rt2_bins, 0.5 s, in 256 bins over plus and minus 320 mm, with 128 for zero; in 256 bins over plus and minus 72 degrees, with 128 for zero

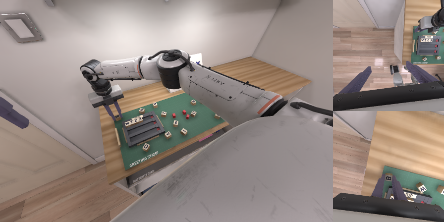R 595 -50 37, 0 0 -100, -4 -100 0, 25. L 440 199 297, 0 0 -100, 0 -100 0, 128. Base. Camera 135 -46 492, 55 -39 -74, -58 -82 0

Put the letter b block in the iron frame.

0 117 114 144 128 128 173 213 128 128 128 128 128 128 0 128 128 128
